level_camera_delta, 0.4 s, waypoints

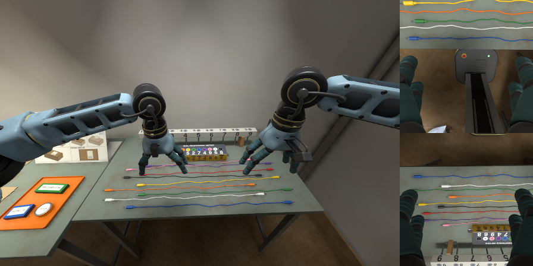R 193 298 255, 0 100 0, -100 0 -3, 112, tips 19 -66 131, 19 66 131, -19 66 131, -19 -66 131. L -115 339 284, 0 100 0, 100 0 4, 112, tips 19 66 131, 19 -66 131, -19 -66 131, -19 66 131. Base. Camera 1394, 0 59 81, 100 0 0

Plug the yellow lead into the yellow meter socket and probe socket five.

R500500500500500500500 L500500500500500500500 B584490500
